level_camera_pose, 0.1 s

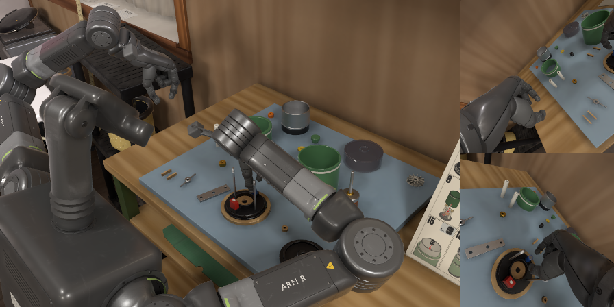R 17 665 805, 0 100 0, 45 0 89, 12, tips 15 28 125, 15 67 125, 6 44 74, -10 40 66, -22 39 59. L -196 551 1009, 0 100 0, -86 0 -50, 11, tips 15 -28 124, 15 -65 125, 6 -44 74, -10 -40 66, -22 -39 59. Base. Camera 745, -4 59 81, 100 6 0
R504666451500600500545500589012t500500500i500500500m500500500r500500500l500500500 L451638502500600500414500450011t500500500i500500500m500500500r500500500l500500500 B500500500

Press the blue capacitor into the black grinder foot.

R503664452500600500545500589006t500505500i500495500r500500499 Lt500501500
